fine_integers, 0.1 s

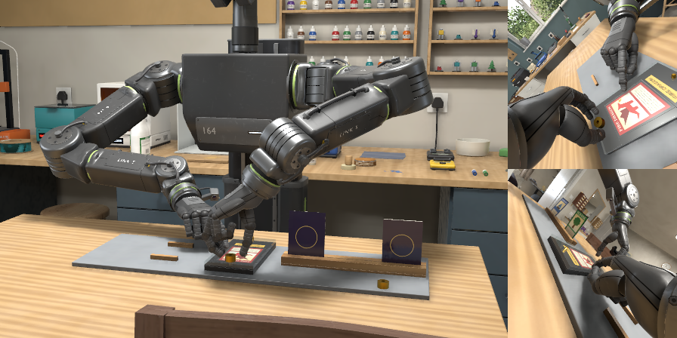R 459 85 5, 32 32 -89, 63 63 45, 0, tips 28 65 79, 24 92 102, 4 34 54, -8 32 50, -19 31 46. L 554 165 45, 0 3 -100, -19 98 3, 25, tips 12 -20 105, 20 -58 105, 5 -58 105, -8 -34 55, -18 -33 50. Base. Camera 1484 536 354, -93 -33 -17, -34 94 0
45867,8466,477,11116,26744,6435,0,2770,6547,7948,2364,9239,10200,428,3399,5377,-799,3189,4966,-1859,3119,4597,55392,16515,4458,2932,-31261,-440,2496,1246,-2048,10466,2024,-5813,10502,486,-5796,10470,-813,-3368,5525,-1788,-3278,4973,0,0,0

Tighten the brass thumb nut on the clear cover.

45909,8407,-65,11179,26848,6136,0,2726,6605,7912,2240,7824,10590,429,3401,5369,-817,3143,5042,-1853,3121,4589,55452,16338,4683,10396,-29592,-151,2521,1232,-2056,10470,2023,-5818,10500,485,-5895,10570,-814,-3366,5489,-1772,-3285,5021,-9,3,1
